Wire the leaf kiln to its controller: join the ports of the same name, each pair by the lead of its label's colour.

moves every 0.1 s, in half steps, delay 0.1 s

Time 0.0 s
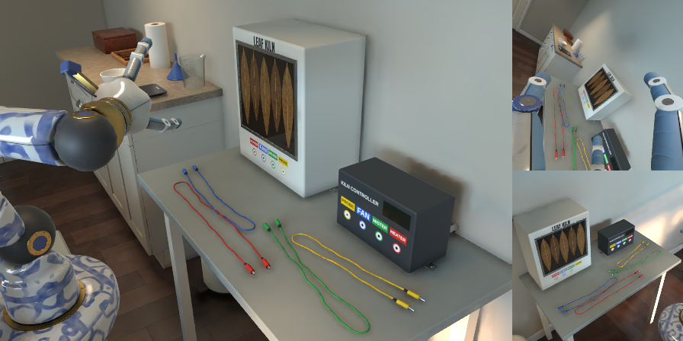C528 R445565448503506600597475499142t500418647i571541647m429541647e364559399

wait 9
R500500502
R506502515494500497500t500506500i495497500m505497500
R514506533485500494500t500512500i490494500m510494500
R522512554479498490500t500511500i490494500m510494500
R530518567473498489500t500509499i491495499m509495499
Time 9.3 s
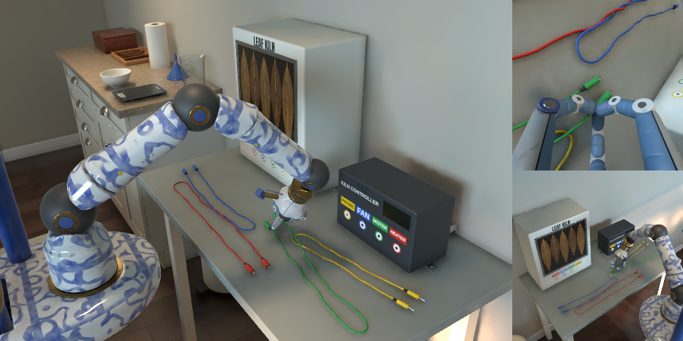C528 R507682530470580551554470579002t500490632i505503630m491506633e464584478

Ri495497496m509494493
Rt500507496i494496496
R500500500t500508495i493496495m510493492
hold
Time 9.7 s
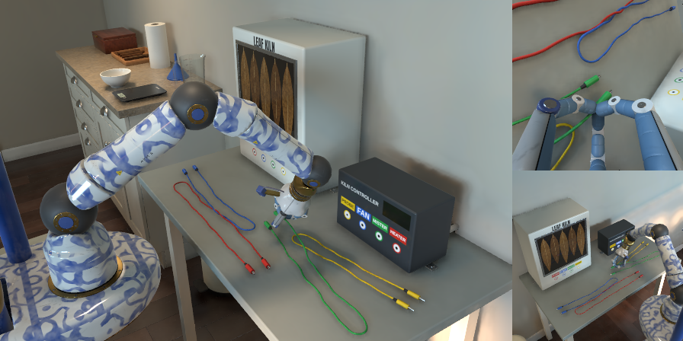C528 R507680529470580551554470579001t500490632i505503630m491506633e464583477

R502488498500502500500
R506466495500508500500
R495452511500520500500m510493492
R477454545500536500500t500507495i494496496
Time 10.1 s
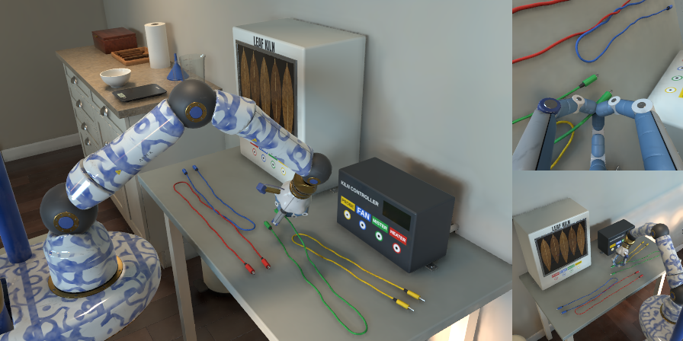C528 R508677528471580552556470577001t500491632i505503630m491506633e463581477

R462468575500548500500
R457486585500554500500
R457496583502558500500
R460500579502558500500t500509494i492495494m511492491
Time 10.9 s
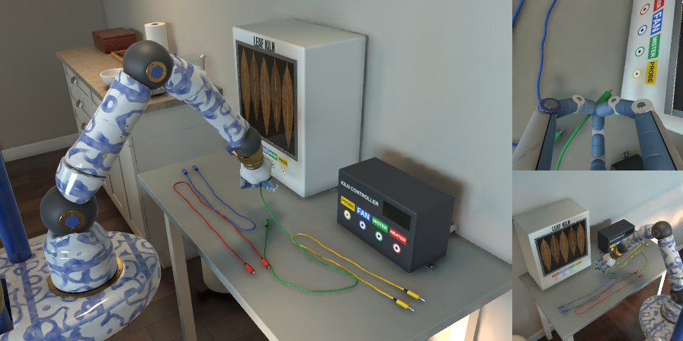C528 R493670559517579559594469514001t500491633i505503630m491506633e441563485

R473502545500534500500e517508492
R475502545500534500500t500509494i492495494m511493491e540520482
R472498559502544498500t500508495i493496495m510493492e526524515
R467500580502552496500i494496496m509494493e503530560
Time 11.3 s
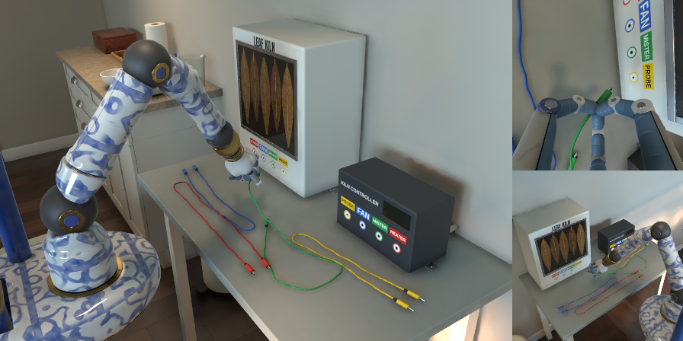C528 R487671570533579551594470486000t500491633i505503630m492506633e442564486

R470508592502554496500i493496495m510493492
R484518590500550498500t500509494i492495494m511492491
R510524575500536498500t500510493i491494492m512491489
R530526557500522498500i490494492m513491489
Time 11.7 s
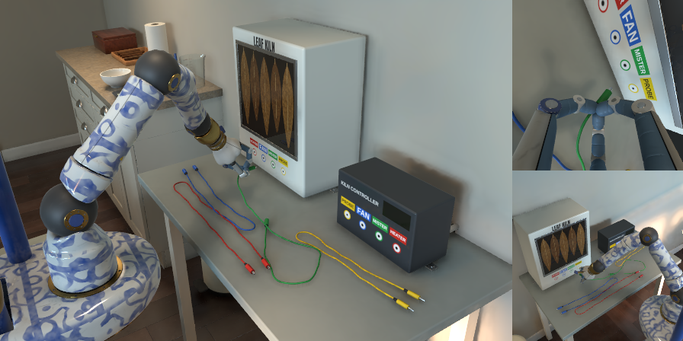C528 R482672588551578536581469451000t500491633i505503631m492506633e443574503

R534520536502510498500
R529512523
R517506510500500498500t500509494i492495494m511492491
R508502503500500498500t500507495i493496495m510493492
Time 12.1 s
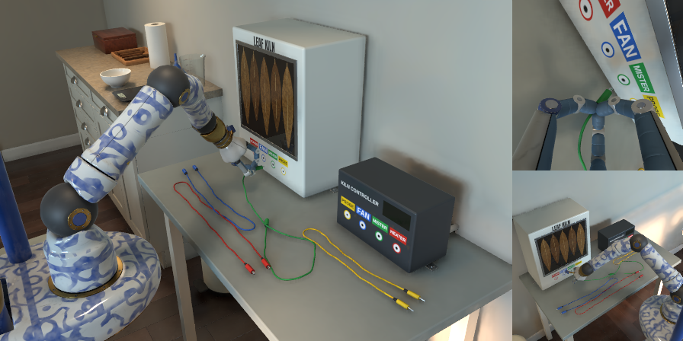C528 R488677597555578530576469442000t500491633i505503631m492506633e445583511

hold
hold
R500498500502500498500
R502496502504502496500
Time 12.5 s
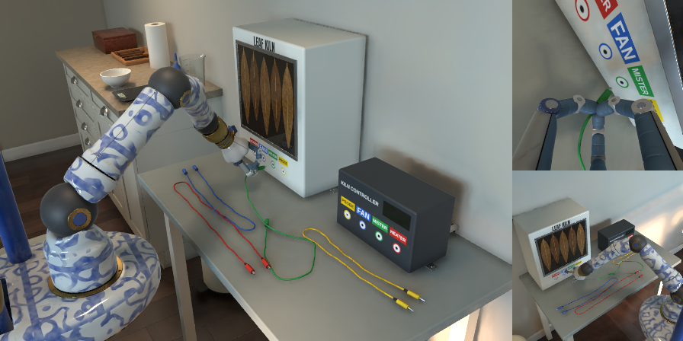C528 R489677597555578530575469442000t500491633i505503631m492506633e445584512

R507494505503504494500
R511496505503506492500
R511496505503506494500
R509498505504504496500
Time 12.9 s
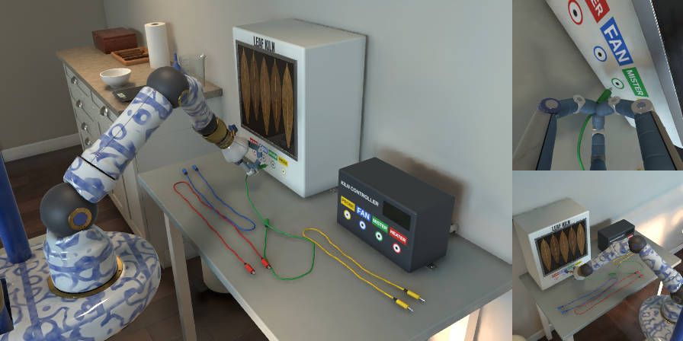C528 R491676598560574530572467439000t500491633i505503631m492506633e444584513

R511500505502502496500
R510502503
R510502501
R510504501
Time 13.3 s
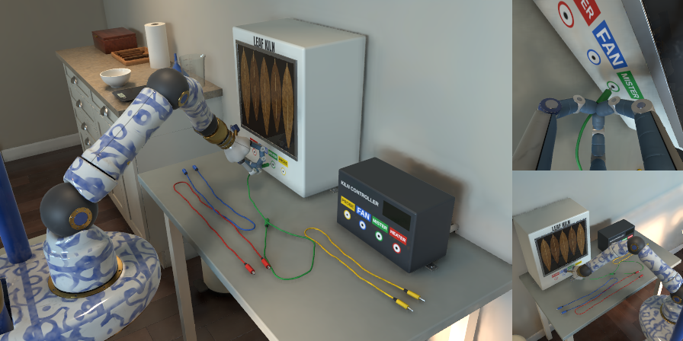C528 R493676599562573530570466437000t500491633i505503631m492506633e444585514

R510506501
R510504503
R513500505
Rt500509494i492495494m511492491
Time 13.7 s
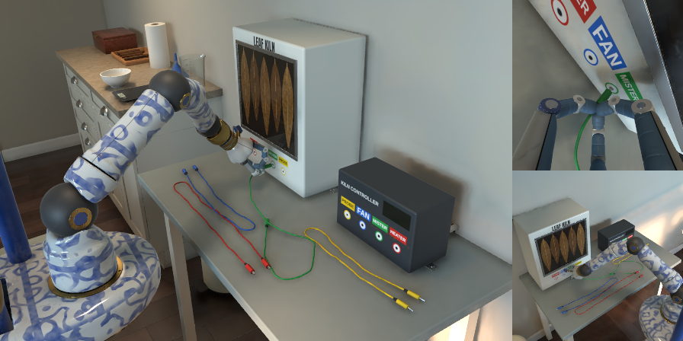C528 R495677599562572530570466437000t500491633i505503631m492506633e445587515

R506500503t500510493i491494493m512492490
Ri490494492m513491489
hold
hold
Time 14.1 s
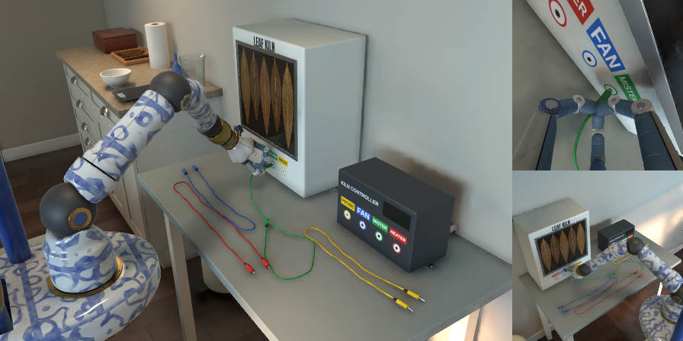C528 R495677600562573530570466437000t500491633i504503631m492506633e445587515

hold
R510498503
R517498506t500512491i488493490m515490486
R519498508m516490486
R521500508t500513490
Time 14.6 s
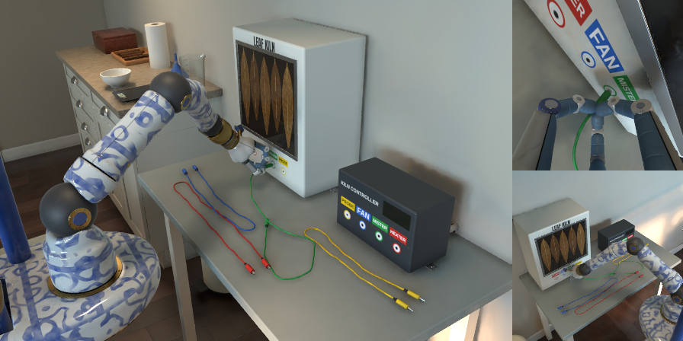C528 R496677600562573530570466438000t500490633i504503630m491505633e445588515

R523500508m517491486
R521500508
hold
hold
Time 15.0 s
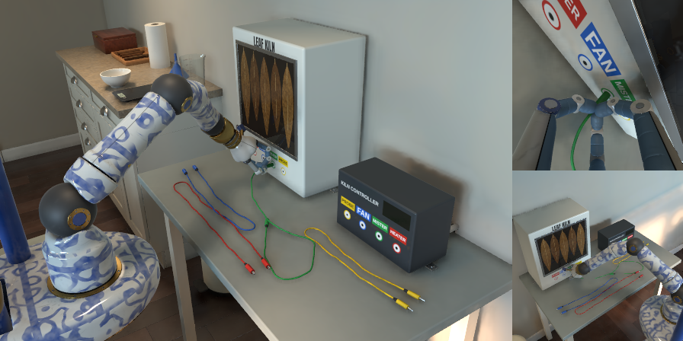C528 R497677601562573530570466438001t500490633i503502630m490505633e446589515

R512500503
R506500499
R502500496
R497502494
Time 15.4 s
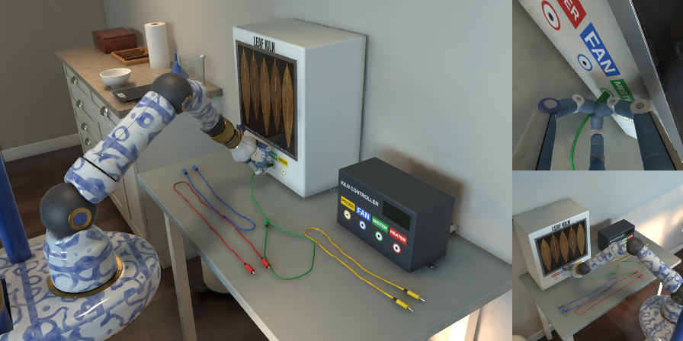C528 R497677601562573530570466438000t500490633i503502630m490505634e446588515

R498500496
Rt500512492i491494492m515491488
Rt500510493i493495494m512492490
hold
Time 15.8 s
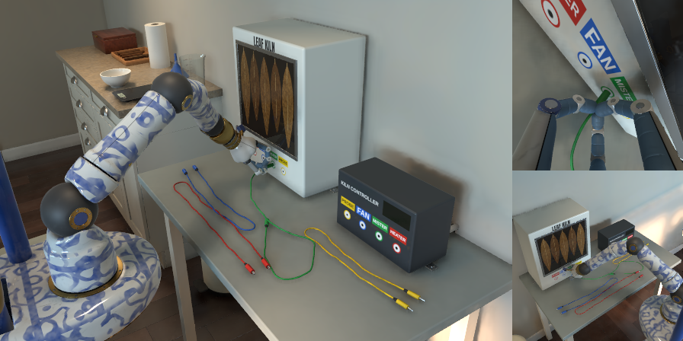C528 R497677600562572530570466437000t500491634i504503630m491506634e446588515

Ri492495494
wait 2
R498498498
hold
Rt500511493i491494493m513492489
Rt500512492i490494492m514491488
Rt500513491i489493490m516490486
Rt500511491i491494491m514491487
R496500498t500502495i499499497m506496493
Rt500493498i509504501m496501498
R494498497t500490499i512506502m492503499
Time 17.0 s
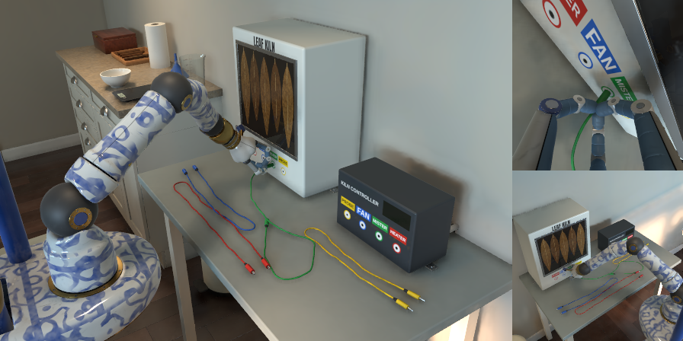C528 R497677600562572530570466437001t500491633i504503631m492506634e445588515

R487488491t500491501
R478474484m494503501
R472456467509500505500
R466442443522500514500
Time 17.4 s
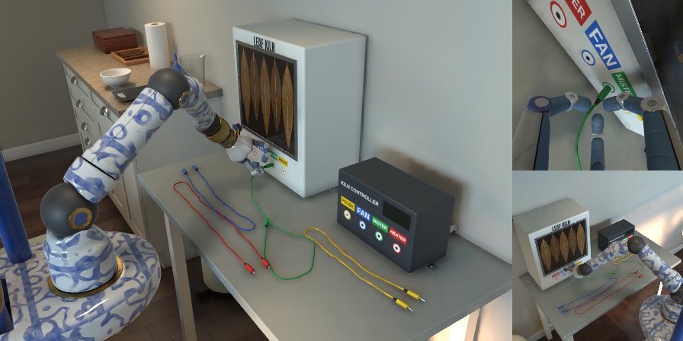C528 R494674598562572530570466437020t500481633i515509632m485509633e444584513

R477450418531500527500
R503472395536498538500
R517492398533498541500
R515500420522498536500
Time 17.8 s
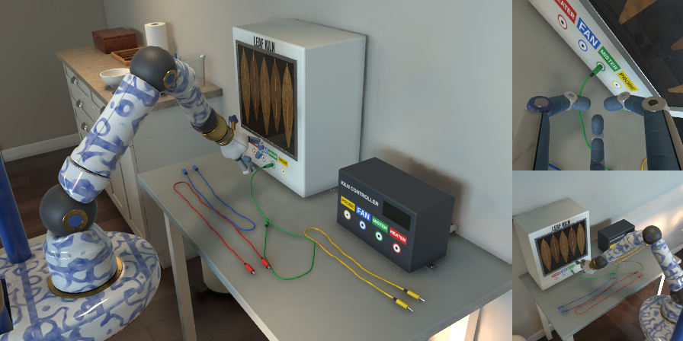C528 R490665582549574546574492434022t500480633i516509633m483510633e442567493

R514506440515500530500e514490446
R516508448513500529500e550516420
R516508448513500529500e589552374
R518504440512500533500e612596331
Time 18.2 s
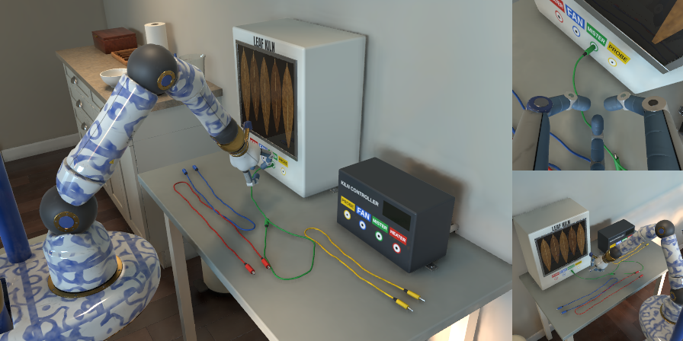C528 R492666568531576557574518435022t500481633i516509633m483510633e447565477

R523498433510500539500e598624326
R524496427509500543500e568632348
R526502411501500550500e543632375
R533508394496500555500e524616405
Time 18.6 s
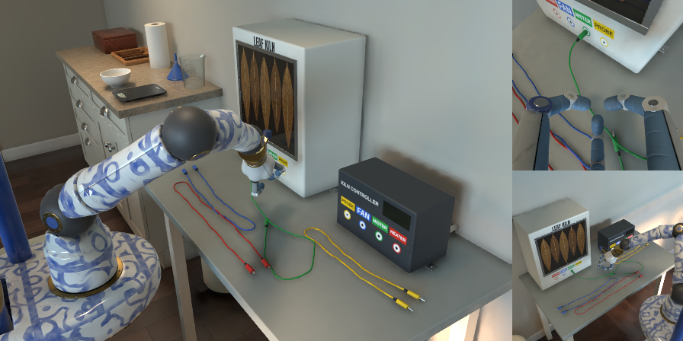C528 R496667553510578561564542436022t500481633i516509633m483510633e467588443

R530512392492500551500
R524518403487500544500
R513534432487500532500
R504548463488500521500
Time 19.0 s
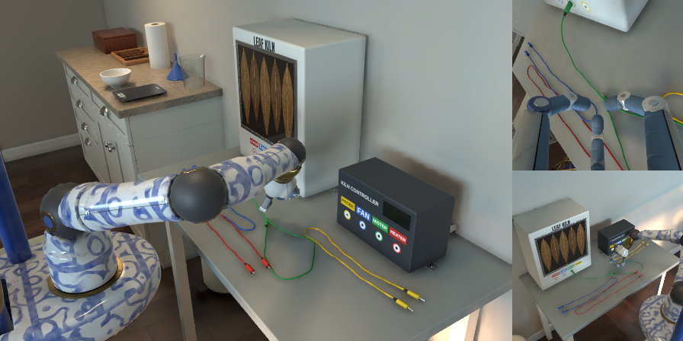C528 R502669530481580557545558432022t500481633i516509633m483510633e470607428

R497546490491500513500
R494534505495500507500
R496518504
hold
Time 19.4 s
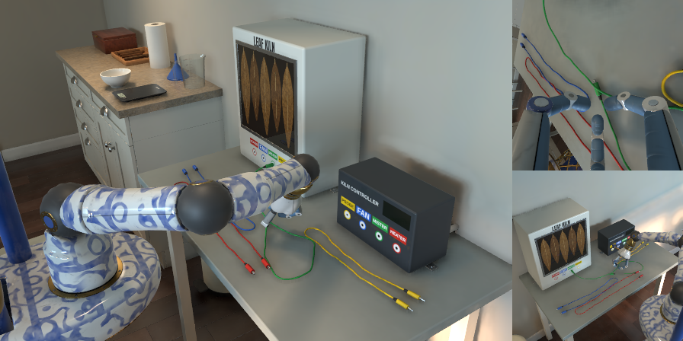C528 R502678526473580553538559429022t500481633i516509633m483510633e472612429

hold
hold
hold
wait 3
R491508509500510500500
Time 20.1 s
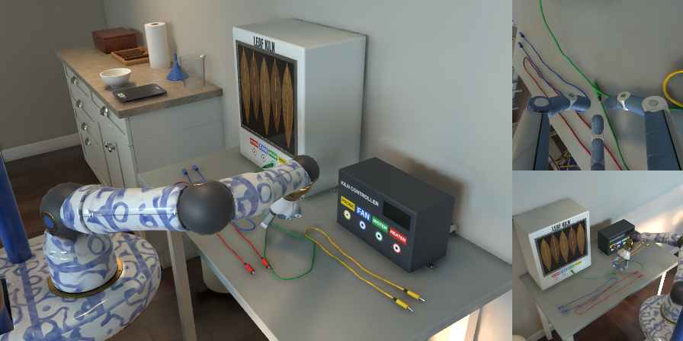C528 R502679526473581552538559429022t500481633i516509633m483510633e472613429

R482516516500520500500
R480520516498526500500
R481524514498528500500
R483528512500522500500
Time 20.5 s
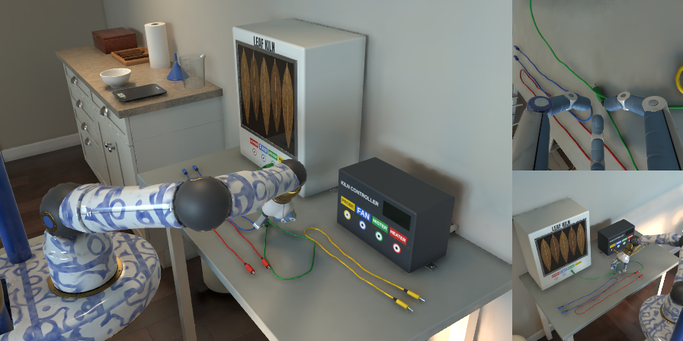C528 R498683530481581555526558423022t500481633i516509633m483510633e471610428

R487530509500514500500
R493526507
R496520504
R498512500
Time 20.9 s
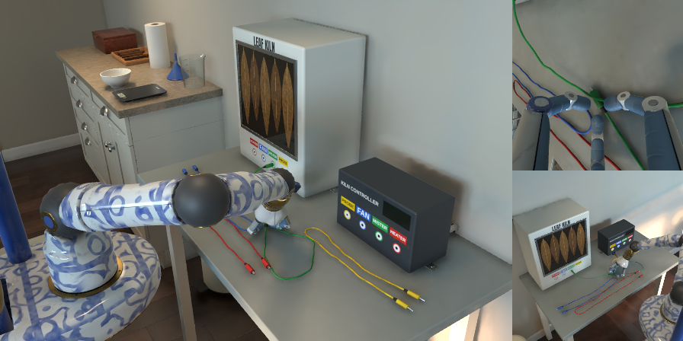C528 R496689532486581557520558421022t500481633i516509632m483510633e471609429

hold
Ri501502501
Ri501503501
Rt500504500i498501501m503499500
R498506502t500505500i496500501m505498500
